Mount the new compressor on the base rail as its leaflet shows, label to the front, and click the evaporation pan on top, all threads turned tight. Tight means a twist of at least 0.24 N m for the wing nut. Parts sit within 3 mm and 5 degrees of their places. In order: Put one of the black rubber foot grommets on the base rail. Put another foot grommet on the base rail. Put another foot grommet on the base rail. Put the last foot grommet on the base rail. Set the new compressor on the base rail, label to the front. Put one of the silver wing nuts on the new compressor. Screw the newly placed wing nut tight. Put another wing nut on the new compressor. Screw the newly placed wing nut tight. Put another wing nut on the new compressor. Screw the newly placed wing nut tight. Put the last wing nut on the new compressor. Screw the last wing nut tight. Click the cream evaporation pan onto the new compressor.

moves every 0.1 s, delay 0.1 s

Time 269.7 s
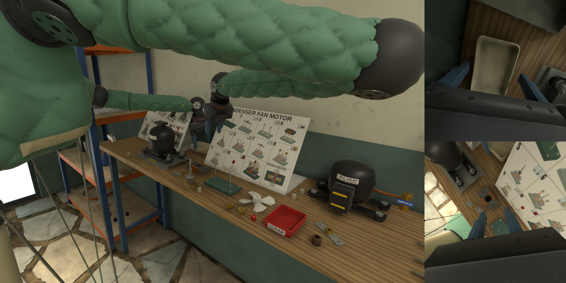C518 R500567481483589543593500536039e562498344 L488608553514598489438499421109e354540546

L499510501
L499505500
L499501500
hold
L499498499501500500460
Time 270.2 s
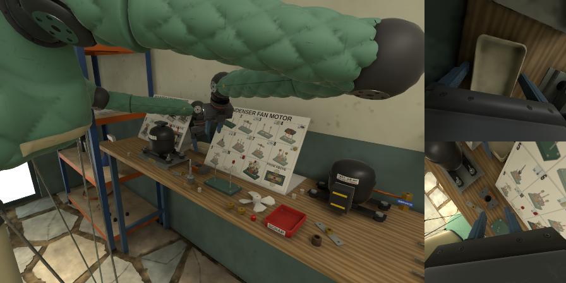C518 R500567481483589543593500536039e562498344 L488612554514598489438500421109e355541545

L499498499501500500460
L499498500500500500460
L498499500500500500460
L498499499500500500460
L498498499500500500490
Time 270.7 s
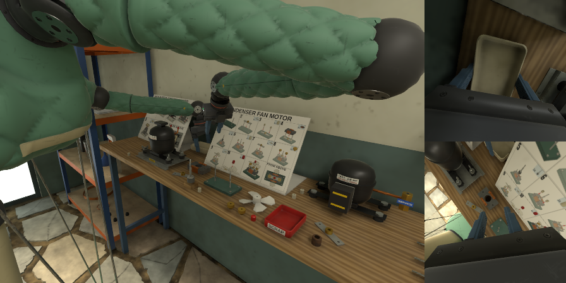C518 R500567481483589543593500536039e562498344 L488612553514599489438500421084e355541546

L498494499500500500490
L498486499500500499490
L496478497
L493474494500500500500
L491472490
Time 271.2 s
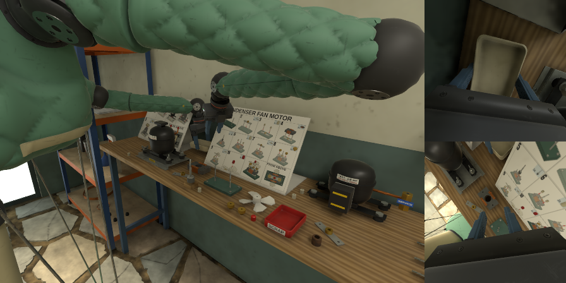C518 R500567481483589543593500536039e562498344 L487605552514598490438501421084e352538548

L488472487
L487476487
L489481489
L492487492e500502499
hold
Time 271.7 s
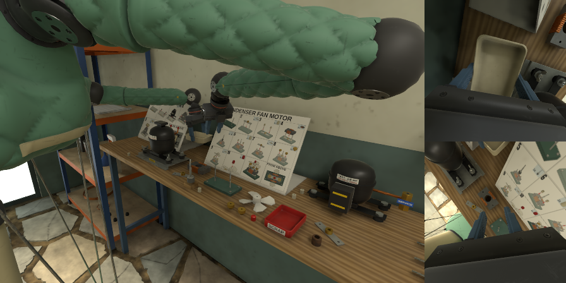C518 R500567481483589543593500536039e562498344 L481593547514598490438501421084e347535550

L498498499
hold
hold
hold
L501489500
L505478501
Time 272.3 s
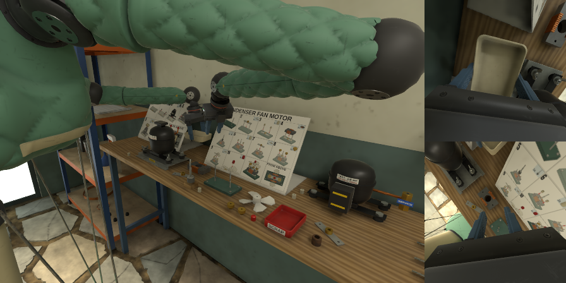C518 R500567481483589543593500536039e562498344 L481593546514598489438500421084e347535550

L509466503500501500500
L511458504
L511452505500501500500
L509449504500501500500
L501448502500502500500
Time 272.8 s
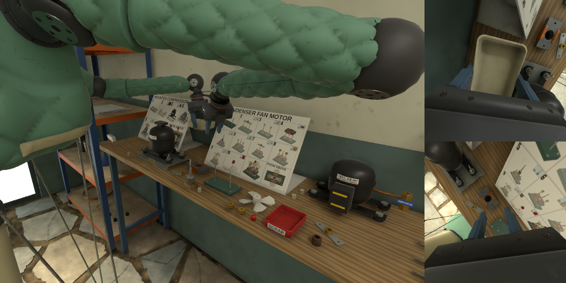C518 R500567481483589543593500536039e562498344 L487572548514598489437500422084e353524554

L491450501
L477457498500501500500
L464467494499502500500
L455478492
L450487491500501500500e463504503
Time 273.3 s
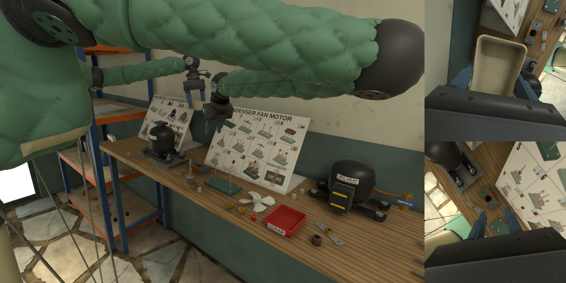C518 R500567481483589543593500536039e562498344 L476550547514598489435500424084e341516559

L447495490500502500500e459506501
L448499490
L448501491499501501500
L447503492499502501500
L447507496
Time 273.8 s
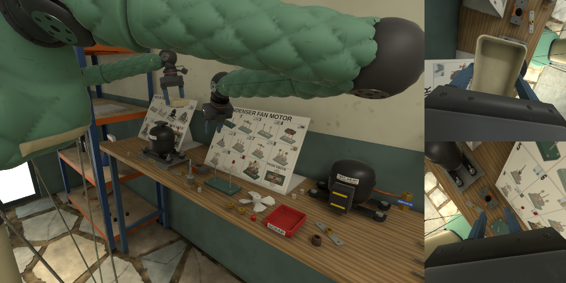C518 R500567481483589543593500536039e562498344 L449548542513598489433500426084e315518559

L449512501
L454515505500501500500
L461516507
L471514507
L480511506
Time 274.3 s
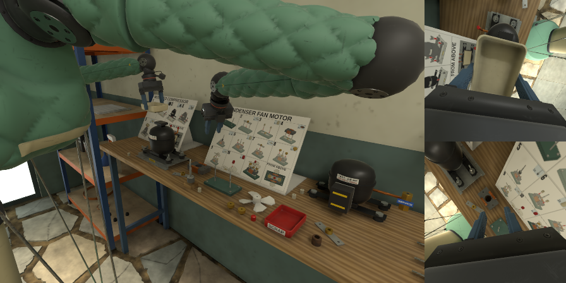C518 R500567481483589543593500536039e562498344 L424556544513598488432500427084e291518555

L491504503
L496500501
hold
hold
L505498491500500497500
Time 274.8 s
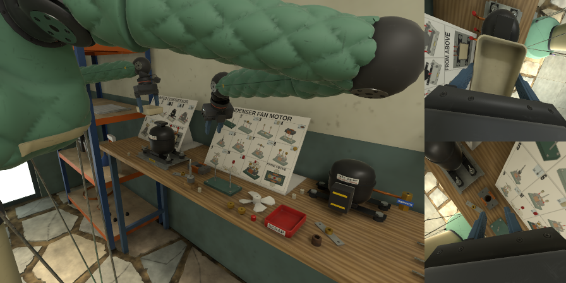C518 R500567481483589543593500536039e562498344 L421558546513598488432500427084e288518554

L512498483501500494500
L518498477502500492500
L521498474502500490500
L521499474502500489500
L519500476502500490500
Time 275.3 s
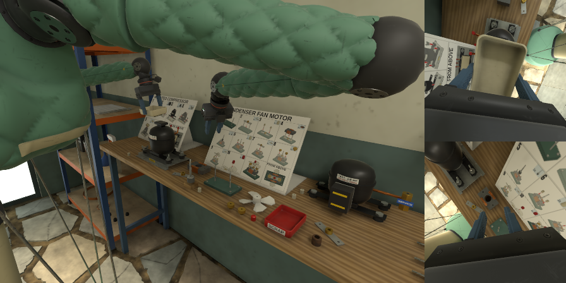C518 R500567481483589543593500536039e562498344 L430558535526596491432511427084e292524553

L511505484501500494500
L503510494
L500511498
L499509499
L501504500
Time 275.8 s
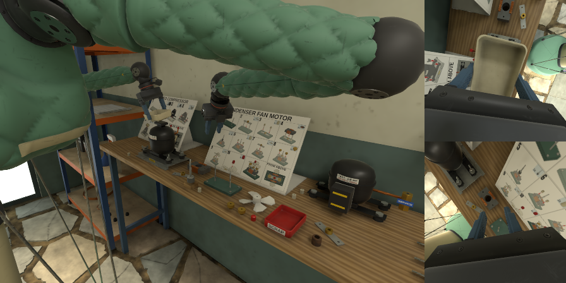C518 R500567481483589543593500536039e562498344 L435562529533594492433517427084e293528551

L503501500
L504499499
L504498499
L505498499
L505499498499500500500
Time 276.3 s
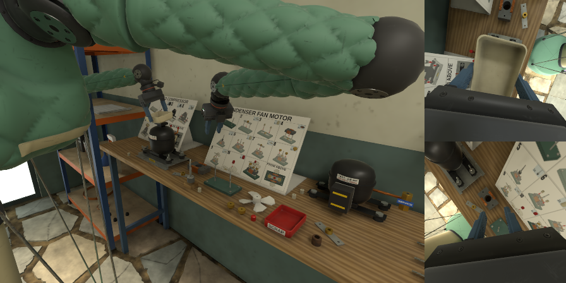C518 R500567481483589543593500536039e562498344 L437563530532595493433517428084e296529552

L505500497498500503500
L505501497497500506500
L505501497497500508500
L504501497498500508500
L504500497498500506500
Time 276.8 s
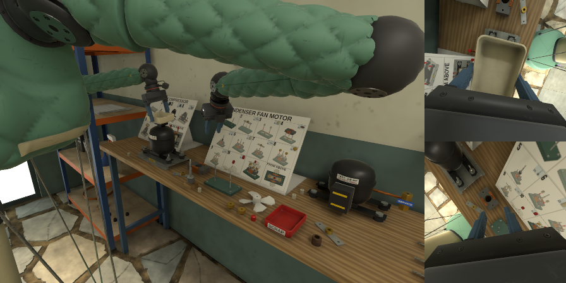C518 R500567481483589543593500536039e562498344 L438565530518598491432506427084e305527554

L503500497498500504500
L501500497
L500500498499500499500
hold
hold
